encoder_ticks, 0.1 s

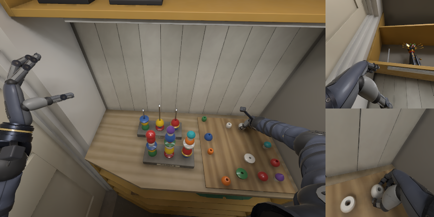R joints 40 53 -80 38 45 -18 95, 534 -645 34, 26 13 -96, 43 -90 0, 23, tips 15 19 124, 15 71 125, 7 43 72, -10 40 64, -21 39 57. L joints 3 34 -4 132 -11 -10 89, 517 183 554, 72 -69 -3, -41 -39 -82, 96, tips 15 12 123, 21 -106 124, 4 -106 125, -13 -107 122, -28 -104 102. Torso joints 897. Camera 127 -20 788, 66 -17 -73, -25 -97 0
2508,2653,1142,2476,2562,1848,3133,23,15,19,124,15,71,125,7,43,72,-10,40,64,-21,39,57,2087,2431,1998,3544,1921,1933,3055,96,15,12,123,21,-106,124,4,-106,125,-13,-107,122,-28,-104,102,897

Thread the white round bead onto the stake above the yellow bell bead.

2506,2690,1160,2552,2512,1812,3174,8,16,37,120,17,53,120,7,43,69,-10,40,61,-21,40,56,2086,2431,1999,3546,1921,1934,3055,96,15,12,123,21,-106,124,4,-106,125,-13,-107,122,-28,-104,102,897
